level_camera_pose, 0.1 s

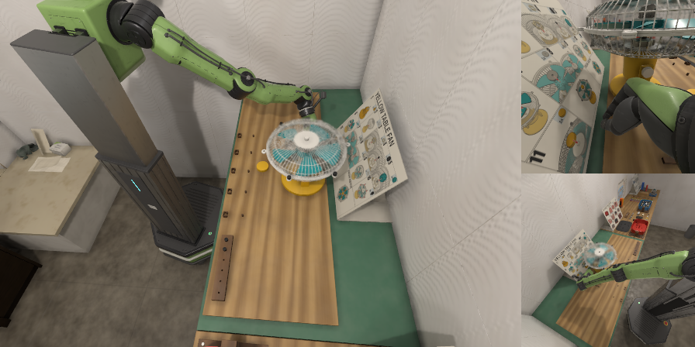R 211 836 786, 54 81 -20, -31 -3 -95, 0, tips 15 37 124, 16 53 126, 7 44 63, -10 42 56. Base. Camera 887, -5 79 61, 100 7 0
R553709447554581480469497405000t500500500i500500500m500500500r500500500 B500500500

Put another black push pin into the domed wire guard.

R552707452548586483478493403000t501508498i502492497r500500501
